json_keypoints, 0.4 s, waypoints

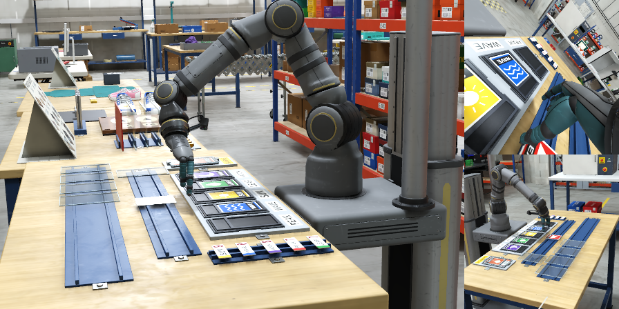R 406 -2 43, 1 1 -100, 1 100 1, 50, tips 12 -3 104, 12 81 105, 5 37 62. Base. Camera 651 1489 423, -22 -95 -20, -97 23 -2
{"arm": {"points": [404.8, -2.8, 162.6, 405.2, -36.4, 42.3, 406.0, 33.1, 43.0], "thumb": [12.3, -3.1, 104.2], "index": [12.4, 81.3, 105.0], "middle": [5.1, 36.8, 62.4]}, "base": [0.0, 0.0, 0.000]}

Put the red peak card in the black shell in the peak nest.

{"arm": {"points": [452.7, -43.7, 147.4, 466.4, -77.7, 27.9, 467.0, -7.8, 28.6], "thumb": [12.3, -4.1, 104.2], "index": [12.4, 81.4, 104.9], "middle": [5.1, 36.8, 62.5]}, "base": [0.0, -0.1, 0.000]}
